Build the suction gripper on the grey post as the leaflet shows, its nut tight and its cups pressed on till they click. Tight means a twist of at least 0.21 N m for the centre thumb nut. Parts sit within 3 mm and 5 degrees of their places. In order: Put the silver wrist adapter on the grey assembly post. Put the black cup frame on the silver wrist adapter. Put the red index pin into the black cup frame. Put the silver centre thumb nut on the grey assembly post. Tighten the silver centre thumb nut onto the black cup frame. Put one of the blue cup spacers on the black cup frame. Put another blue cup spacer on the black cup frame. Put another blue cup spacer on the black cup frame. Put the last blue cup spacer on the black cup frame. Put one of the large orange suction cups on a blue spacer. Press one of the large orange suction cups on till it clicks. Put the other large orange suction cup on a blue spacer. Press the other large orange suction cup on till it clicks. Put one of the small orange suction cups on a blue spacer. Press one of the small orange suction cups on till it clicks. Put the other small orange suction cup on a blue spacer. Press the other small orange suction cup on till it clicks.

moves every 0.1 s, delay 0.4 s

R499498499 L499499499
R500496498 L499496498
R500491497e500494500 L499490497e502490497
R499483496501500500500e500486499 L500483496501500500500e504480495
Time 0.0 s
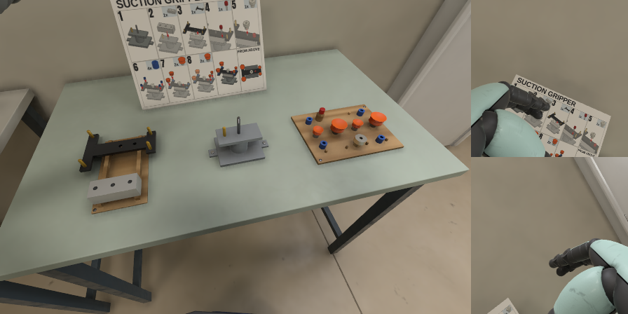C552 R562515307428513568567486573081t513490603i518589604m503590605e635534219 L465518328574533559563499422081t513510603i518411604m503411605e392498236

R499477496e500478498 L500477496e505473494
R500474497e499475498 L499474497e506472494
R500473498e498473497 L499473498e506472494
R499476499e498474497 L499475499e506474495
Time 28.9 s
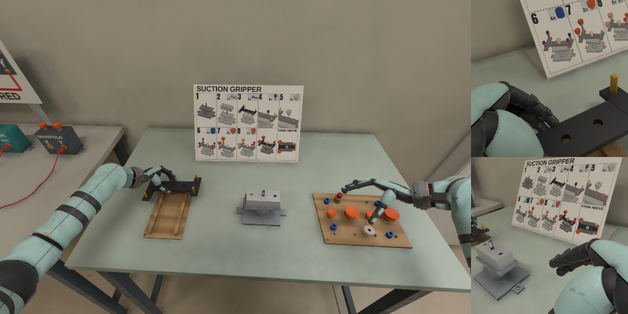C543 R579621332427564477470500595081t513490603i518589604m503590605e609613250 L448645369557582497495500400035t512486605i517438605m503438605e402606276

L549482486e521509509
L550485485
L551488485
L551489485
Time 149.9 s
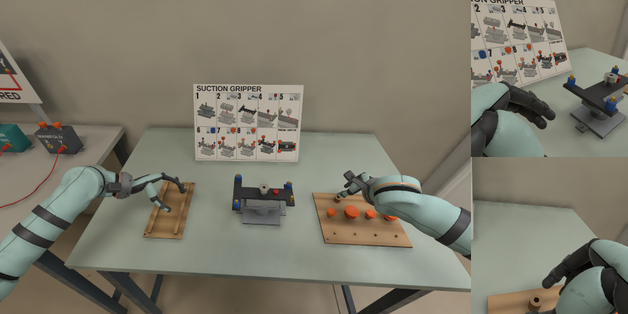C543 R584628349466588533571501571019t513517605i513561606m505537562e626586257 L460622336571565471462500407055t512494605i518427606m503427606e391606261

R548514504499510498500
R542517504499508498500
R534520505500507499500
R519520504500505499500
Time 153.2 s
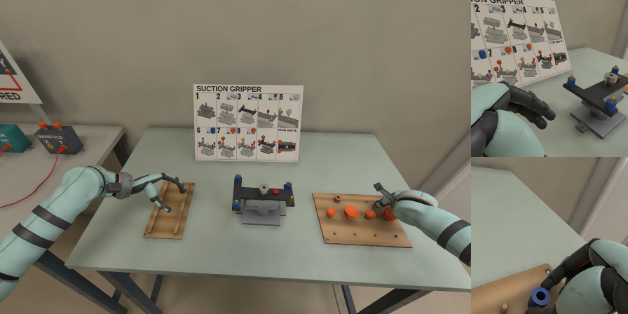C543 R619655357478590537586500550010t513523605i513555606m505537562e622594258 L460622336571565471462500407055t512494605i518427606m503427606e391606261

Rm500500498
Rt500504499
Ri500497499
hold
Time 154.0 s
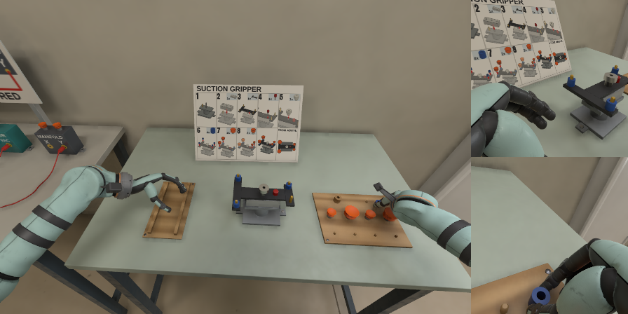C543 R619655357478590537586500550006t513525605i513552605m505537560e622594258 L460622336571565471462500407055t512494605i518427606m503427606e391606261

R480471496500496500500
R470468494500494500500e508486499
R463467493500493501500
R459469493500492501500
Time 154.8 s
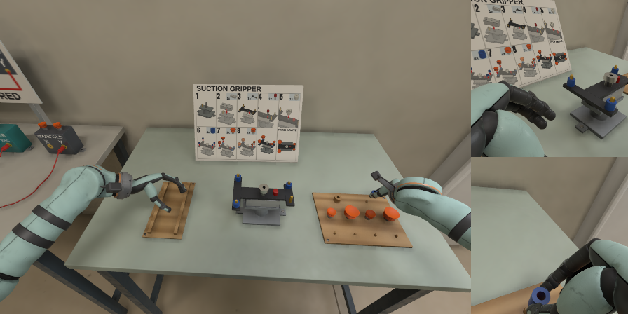C543 R607638355475590536582500557006t513525605i513551605m505537560e626587257 L460622336571565471462500407055t512494605i518427606m503427606e390606261

R451486492500492501500e489505516
R450489491500492500500e487506518
R450491491499492500500e484510519
R450492491499492501500e481512520
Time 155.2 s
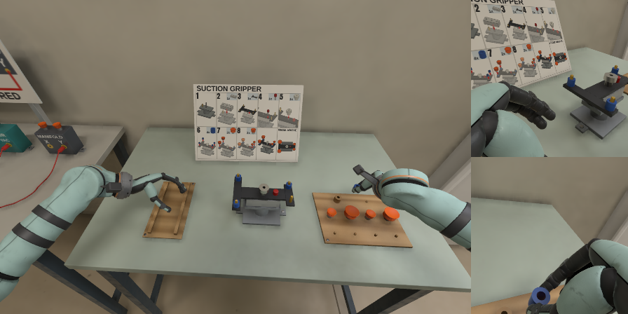C543 R587628352472590533575499567006t513525605i513551605m505537560e625587260 L460622336571565471462500407055t512494605i518427606m503427606e391606261

R450493492500493500500e479511521
R452495492500493500500
R457497492500493501500
R472503494500495501500
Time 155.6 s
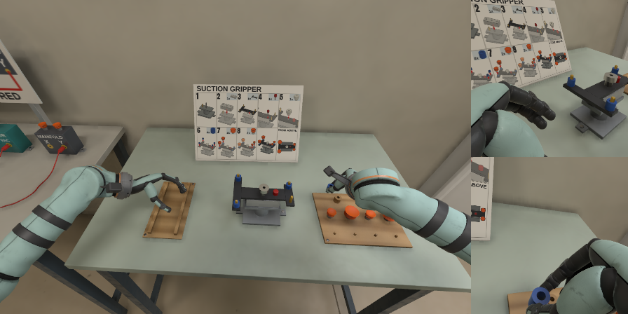C543 R563623347468590528565499576006t513525605i513551605m505537560e617592269 L460622336571565471462500407055t512494605i518427606m503427606e391606261

R486507496
R495506498
hold
R501499499
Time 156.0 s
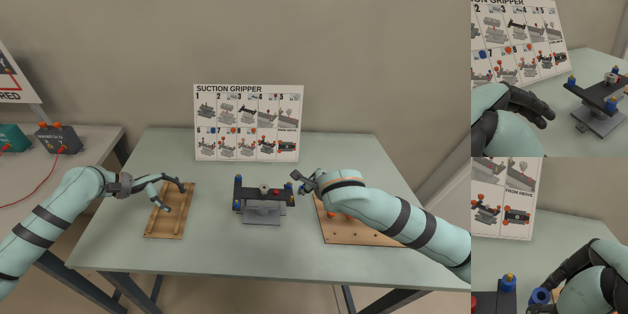C543 R543622344465590525557500582006t513525605i513551605m505537560e608596276 L460622336571565471462500407055t512494605i518427606m503427606e391606261

hold
hold
hold
hold
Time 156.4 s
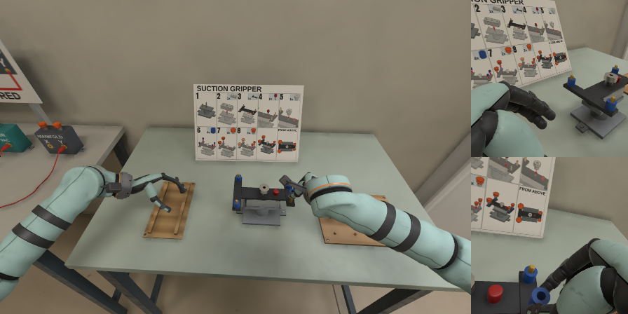C543 R540624343464590525556500583006t513525605i513551605m505537560e607598276 L460622336571565471462500407055t512494605i518427606m503427606e391606261

R501499498
hold
R501498499
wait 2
R500500499499500500500
R500501499498500500500
R501501499498500500500
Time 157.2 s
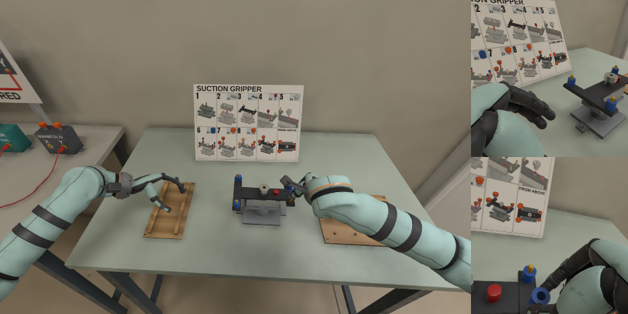C543 R541624343464590525556500583006t513525605i513551605m505537560e607598276 L460622336571565471462500407055t512494605i518427606m503427606e391606261

R501501499
R500502499
R500504499
R501507499
R501510499
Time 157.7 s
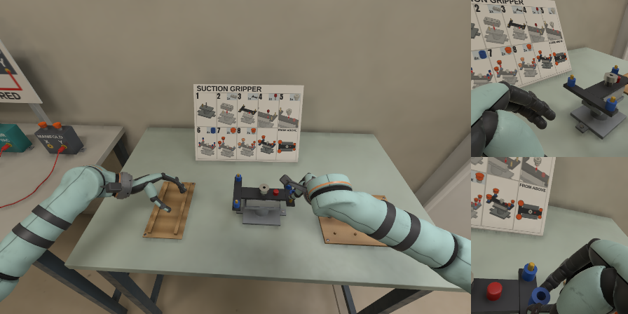C543 R541625343464591522556502583006t513525605i513551605m505537560e607598276 L460622336571565471462500407055t512494605i518427606m503427606e391606261

R500511499
R500510499
R500506498
hold
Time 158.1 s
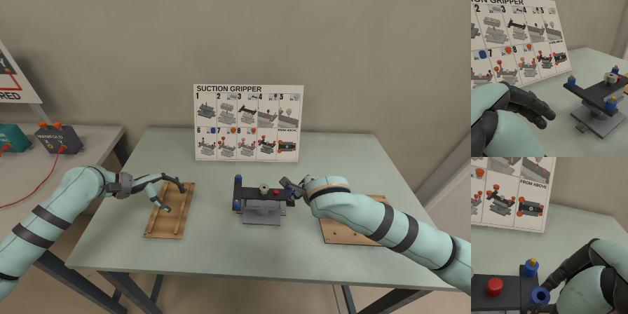C543 R541628343464591522556502583006t513525605i513551605m505537560e607599275 L460622336571565471462500407055t512494605i518427606m503427606e391606261

hold
hold
R501498499t500502500i500499500
Rt500499500i500499500
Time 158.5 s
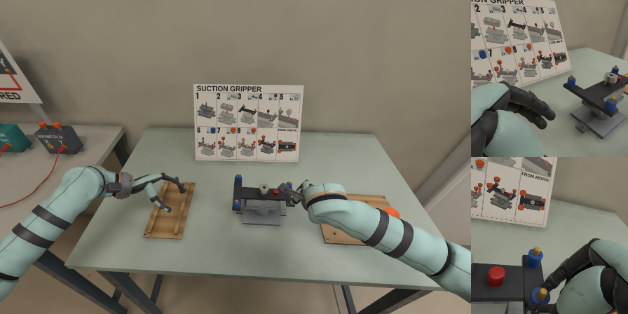C543 R541632343464591522556502583006t513525605i513551605m505537560e606600274 L460622336571565471462500407055t512494605i518427606m503427606e391606261

Ri500501500
R500498500t500498500i500502500
Rt500498500i500503500
Rt500497500i500503500
Rt500495500i500506500m500500501
hold
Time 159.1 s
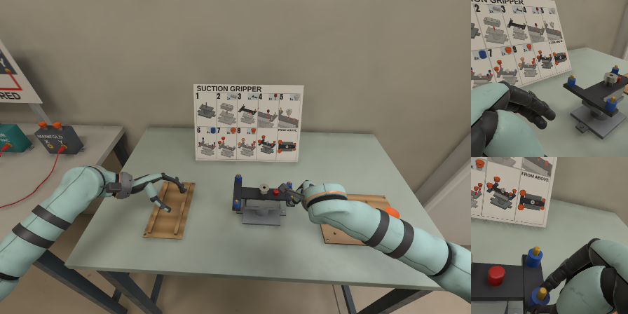C543 R541632343464591522556502583008t513524605i513552606m505537560e606600274 L460622336571565471462500407055t512494605i518427606m503427606e391606261

Rm500500502
hold
R501497498
R501491498
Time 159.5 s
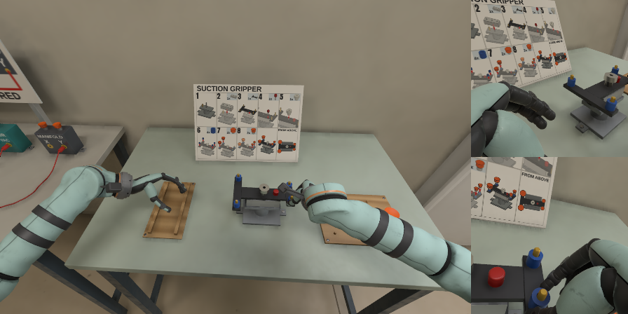C543 R541632343464591522556502583015t513520605i513558606m505537561e606600274 L460622336571565471462500407055t512494605i518427606m503427606e391606261

R504484498i499501500e505491503
R514480497501501501500t500494500i499507500e513487498
R527480497503503502500t500488500i500513500e521487488
R539489496504505503500e527488478
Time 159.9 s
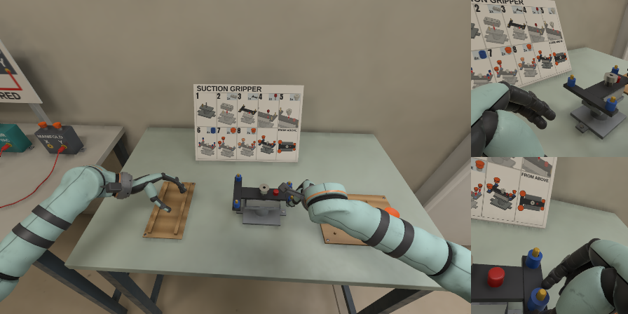C543 R541630343464591522556502583017t513519605i513559606m505537562e607600274 L460622336571565471462500407055t512494605i518427606m503427606e391606261

R546498495504506504500
R549503495504507504500
R549505496505507504500
R548508496505507504500
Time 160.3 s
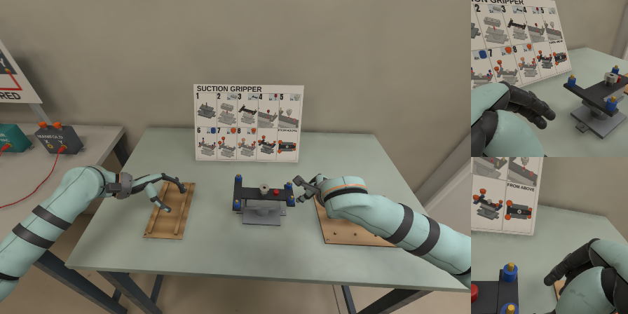C543 R552624342463589527560501580031t513510605i513570606m505537562e616594269 L460622336571565471462500407055t512494605i518427606m503427606e391606261

R547511496505507504500e517487469
R545515496505507504500
R542519496505506504500
R535523497504505503500
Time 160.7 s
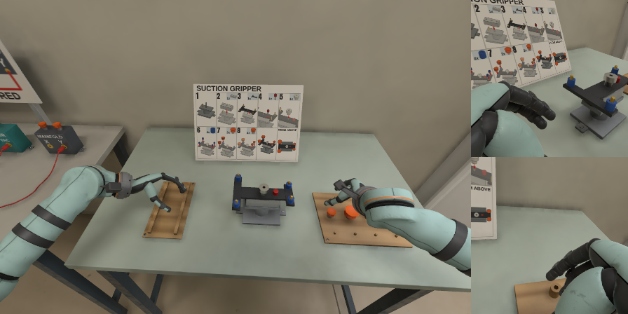C543 R573626342460584537568500574035t513507605i513572606m505537562e626589254 L460622336571565471462500407055t512494605i518427606m503427606e390606261

R527525499503505502500
R513522501
R502517501
R498509501
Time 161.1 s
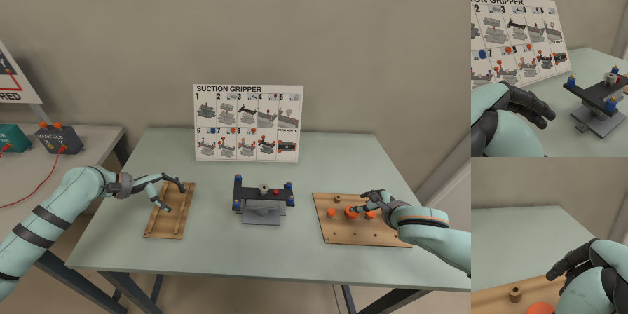C543 R591635341459579546574500567035t513507605i513572606m505537562e630587243 L460622336571565471462500407055t512494605i518427606m503427606e391606261

hold
hold
hold
hold
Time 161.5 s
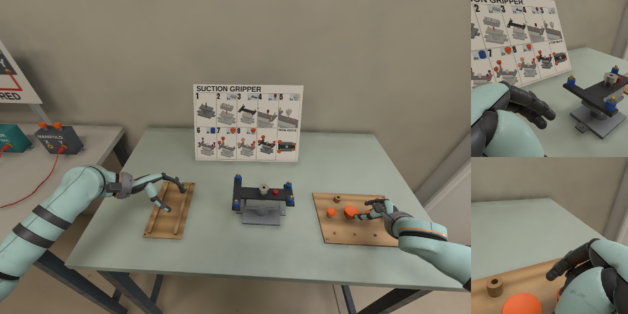C543 R594643342459578548576500565035t513507605i513572606m505537562e628592242 L460622336571565471462500407055t512494605i518427606m503427606e391606261

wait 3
R497503501
R495509503
R495512505500500501500e494509506
R495513505e494509507
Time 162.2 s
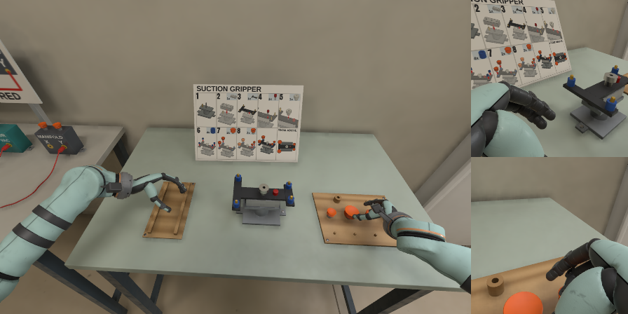C543 R594643342459578548576500565035t513507605i513572606m505537562e628592242 L460622336571565471462500407055t512494605i518427606m503427606e391606261

R496511503e494509505
R497507502e495507503
R498503500e497503502
hold
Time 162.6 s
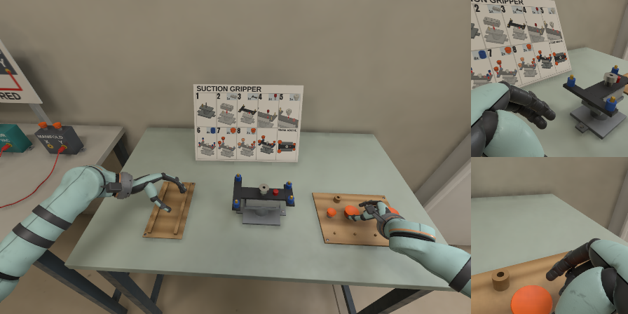C543 R592648344459578548576500565035t513507605i513572606m505537562e625596244 L460622336571565471462500407055t512494605i518427606m503427606e391606261

R500499499
Rt500502500i500498500
Rt500504500i500496500
hold
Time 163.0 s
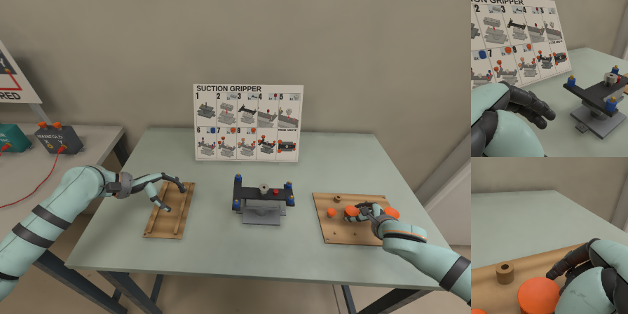C543 R591651345459578548576500565035t513507605i513572606m505537562e624598245 L460622336571565471462500407055t512494605i518427606m503427606e391606261

Ri500496500
Rt500503500i500496500
Rt500503500i500495500
Rt500503500i500495500
Rt500504500i500495500
Rt500504500i500495500
Rt500502499i500497499
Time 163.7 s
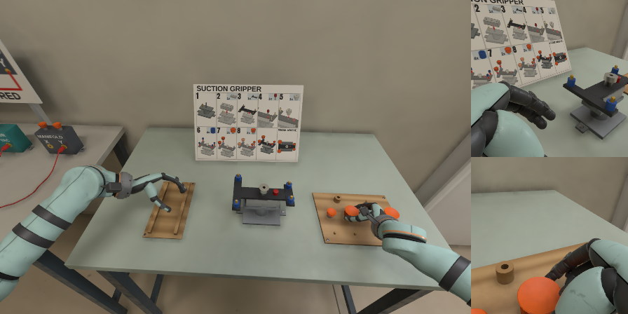C543 R591651345459578548576500565027t513512605i513566606m505537562e624598245 L460622336571565471462500407055t512494605i518427606m503427606e391606261

Rt500506499i500493499m500500499
Rt501511498i501489498m500500497
Rt501513498i501488498
Rt501514498i501487497m500500497
